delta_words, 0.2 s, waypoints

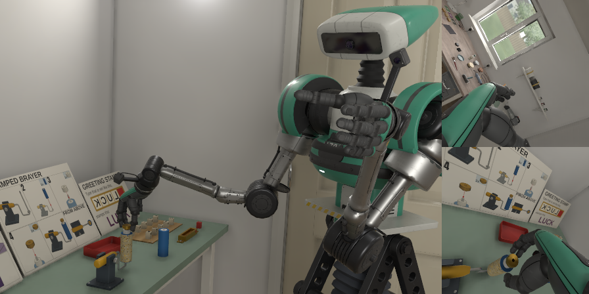R -260 510 1650, -1 100 -2, -62 1 79, 38, tips 15 20 124, 24 73 126, 6 73 125, -10 40 66, -21 39 59. L 140 49 738, -91 -15 -38, -36 -14 92, 96, tips 15 12 123, 21 -106 124, 4 -106 125, -13 -107 122, -28 -104 102. Base. Camera 658, 1 15 99, 100 -5 0

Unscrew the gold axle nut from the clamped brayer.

R left 3 near 2 cw 27 tipright 1 open 1t500500500i500500500m500500500r500500499l500500500 L left 1 near 1 B500500500
